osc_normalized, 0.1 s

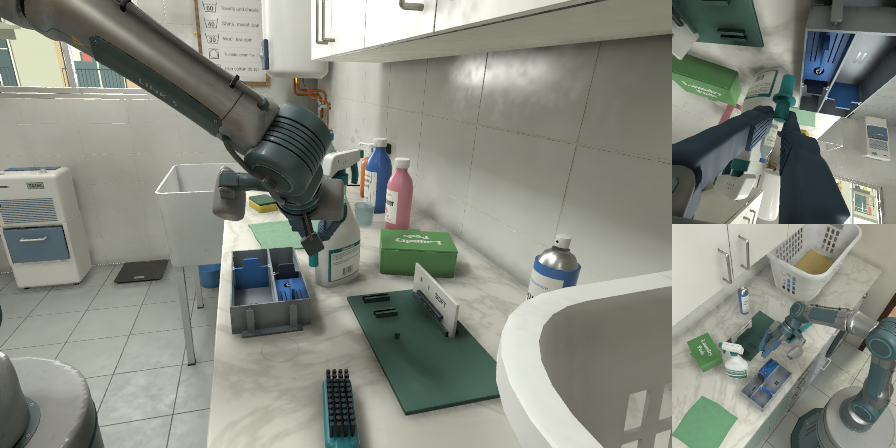R 444 290 154, -6 74 -67, -100 -8 -1, 14. Base. Camera 561 -306 395, -11 93 -35, 99 13 2

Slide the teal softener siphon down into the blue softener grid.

[-0.077, 0.031, -0.026, -0.002, 0.001, 0.110, 1.00, 0.000, 0.000, 0.000]
